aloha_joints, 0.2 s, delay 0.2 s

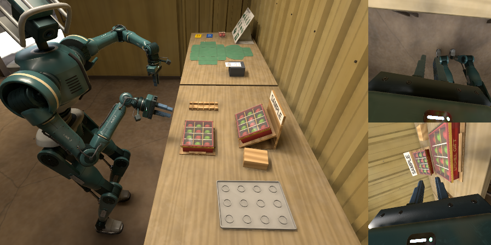R joints 19 3 -47 112 -38 -76 139, 518 -31 152, 94 -7 -33, -33 3 -94, 29. L joints 96 65 -101 111 -89 84 -148, 419 297 140, -1 -1 -100, -24 -97 1, 20. Torso joints 413. Base. Camera 617 -860 746, -3 78 -62, 100 1 -4
[1.682, 1.127, -1.770, 1.943, -1.553, 1.461, -2.579, 0.18, 0.333, 0.053, -0.819, 1.954, -0.660, -1.329, 2.430, 0.26, 0.413, 0.000, 0.000, 0.000]

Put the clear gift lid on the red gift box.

done
